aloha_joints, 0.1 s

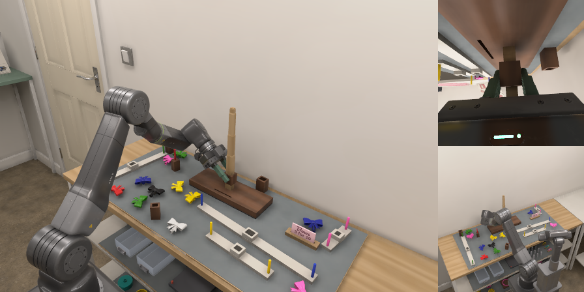R joints -11 51 72 -52 78 -57, 664 -99 89, 0 -79 -62, 100 0 0, 34. Torso joints 336. Base. Camera -161 -703 773, 69 55 -48, 63 -78 2
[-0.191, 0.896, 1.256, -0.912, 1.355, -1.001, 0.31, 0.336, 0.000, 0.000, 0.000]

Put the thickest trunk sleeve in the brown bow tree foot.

[-0.190, 0.920, 1.269, -0.917, 1.332, -0.974, 0.23, 0.336, 0.000, 0.000, 0.000]
